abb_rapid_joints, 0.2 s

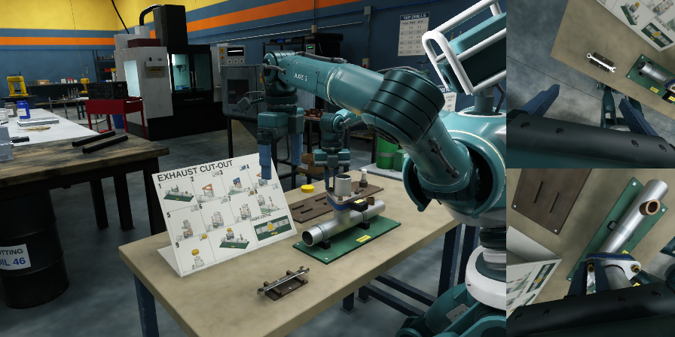R joints 107 20 -102 99 -75 82 -46, 427 -38 154, -1 -1 -100, -85 -52 1, 14. L joints -5 121 26 106 126 -99 27, 352 370 335, 0 0 -100, 0 -100 0, 110. Torso joints 376. Base. Camera -59 1002 554, 59 -76 -28, -80 -60 -4
T_ROB_R: MoveAbsJ [106.5,20.4,-102.3,98.8,-75.3,82.2,-45.7], vmax, fine, tool0;
T_ROB_R: g_MoveTo 13.9;
T_ROB_L: MoveAbsJ [-4.6,121.3,25.8,105.6,125.8,-98.6,27.0], vmax, fine, tool0;
T_ROB_L: g_MoveTo 110.0;
Set_torso [375.5];
Set_base [0.0,0.0,0.0];

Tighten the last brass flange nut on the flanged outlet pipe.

T_ROB_R: MoveAbsJ [105.7,20.4,-101.3,98.7,-76.1,83.0,-55.5], vmax, fine, tool0;
T_ROB_R: g_MoveTo 28.9;
Set_base [0.1,0.0,0.0];
